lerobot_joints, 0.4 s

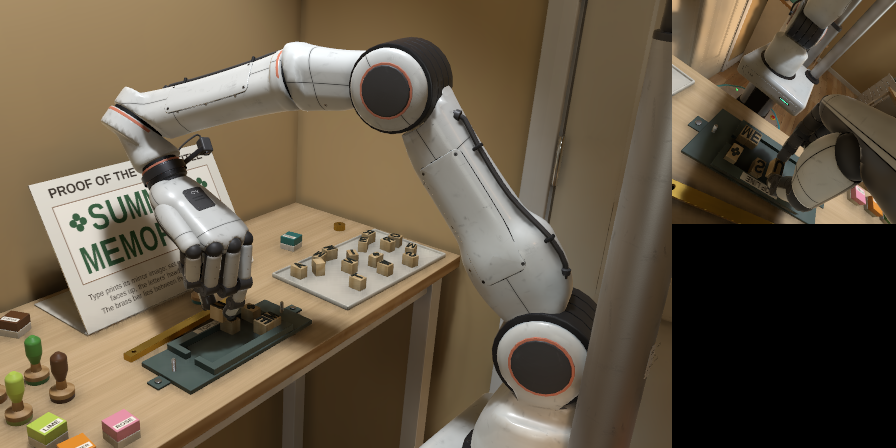R joints -15 31 79 -45 139 138, 514 134 65, -3 1 -100, -100 -6 3, 10, tips 21 44 176, 22 87 178, 9 63 89, -14 60 80, -31 60 72. Torso joints 372. Base. Camera -209 731 571, 60 -71 -37, -75 -66 5
{"j1.pos": -15.2, "j2.pos": 31.0, "j3.pos": 78.9, "j4.pos": -45.0, "j5.pos": 138.7, "j6.pos": 138.2, "grip.pos": 7, "thumb_x.pos": 21.3, "thumb_y.pos": 44.2, "thumb_z.pos": 176.3, "index_x.pos": 21.9, "index_y.pos": 86.7, "index_z.pos": 177.9, "middle_x.pos": 9.3, "middle_y.pos": 63.4, "middle_z.pos": 89.3, "ring_x.pos": -14.0, "ring_y.pos": 60.2, "ring_z.pos": 79.7, "little_x.pos": -31.1, "little_y.pos": 59.7, "little_z.pos": 72.1, "t1.pos": 371.9, "forward.pos": 0.0, "left.pos": 0.0, "turn_left.pos": 0.0}

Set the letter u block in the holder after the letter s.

{"j1.pos": -15.0, "j2.pos": 31.4, "j3.pos": 79.3, "j4.pos": -43.2, "j5.pos": 137.0, "j6.pos": 140.0, "grip.pos": 0, "thumb_x.pos": 22.5, "thumb_y.pos": 53.3, "thumb_z.pos": 173.6, "index_x.pos": 23.5, "index_y.pos": 78.3, "index_z.pos": 175.5, "middle_x.pos": 9.2, "middle_y.pos": 62.9, "middle_z.pos": 89.9, "ring_x.pos": -14.2, "ring_y.pos": 60.5, "ring_z.pos": 79.5, "little_x.pos": -30.6, "little_y.pos": 59.7, "little_z.pos": 72.0, "t1.pos": 371.8, "forward.pos": -0.1, "left.pos": 0.1, "turn_left.pos": 0.0}
